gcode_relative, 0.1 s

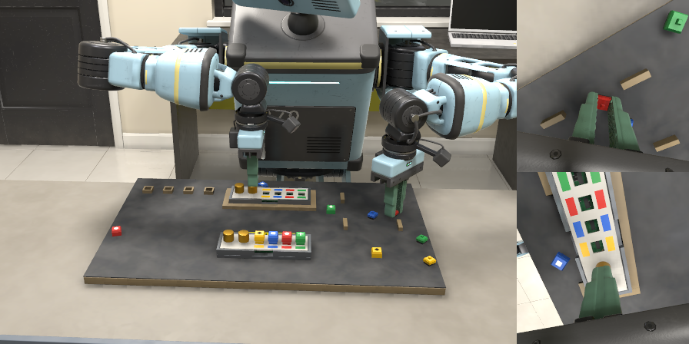R 402 -100 64, 1 0 -100, 100 -1 1, 0. L 460 187 35, 0 0 -100, 74 -67 0, 14. Base. Camera 1578 -5 644, -90 -6 -43, -6 100 -1

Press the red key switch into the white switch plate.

T1 G91 G1 X5.0 Y-8.3 Z9.4 A-0.1 B0.2 C0.7 S30.0
T2 G91 G1 X0.0 Y-0.7 Z10.7 A0.0 B0.0 C0.0 S8.0
